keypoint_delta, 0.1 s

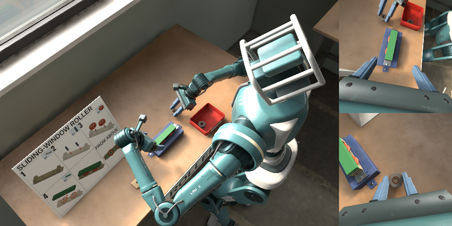R 9 1276 879, -57 80 -20, -34 -1 94, 35. L -81 1178 660, 43 81 39, 75 -8 -66, 90. Base. Camera 1311, -1 83 56, 100 1 0

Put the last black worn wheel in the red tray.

R503468498509500493505500470 L500500500 B500500500
